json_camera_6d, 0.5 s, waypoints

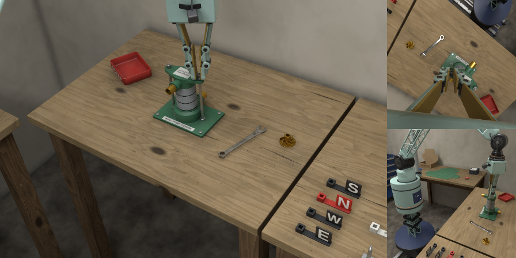R 13 -159 1402, 8 75 66, -99 -3 15, 12. Camera 997, -8 -75 -66
{"arm": {"position": [0.013, -0.159, 1.402], "rotation": [-0.135, 0.663, -0.736, -0.988, -0.033, 0.152], "gripper": 0.012}}

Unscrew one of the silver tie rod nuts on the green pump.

{"arm": {"position": [0.013, -0.160, 1.401], "rotation": [0.634, 0.472, -0.612, -0.769, 0.467, -0.437], "gripper": 0.000}}
